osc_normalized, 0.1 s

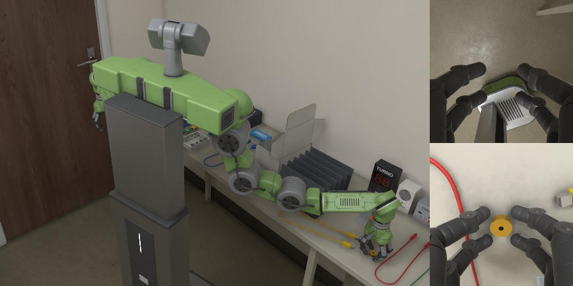R 322 -682 18, 10 -3 -99, 26 96 0, 21, tips 18 -19 146, 18 18 146, -18 18 146, -18 -18 146. L 234 621 107, 0 0 -100, 90 -44 0, 33, tips 18 25 147, 18 -25 147, -18 -25 147, -18 25 147. Base. Camera -912 -835 1198, 68 48 -55, 59 -81 2

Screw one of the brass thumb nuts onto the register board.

[0.000, 0.000, 0.000, 0.000, 0.000, 0.000, 0.45, 0.000, 0.000, 0.000, 0.000, 0.000, 0.000, 0.000, 0.000, 0.000, 0.000, 0.000, 0.000, 0.000, 0.000, 0.000, 0.000, 0.000, 0.000, 0.47, 0.000, 0.000, 0.000, 0.000, 0.000, 0.000, 0.000, 0.000, 0.000, 0.000, 0.000, 0.000, 0.000, 0.000, 0.000]
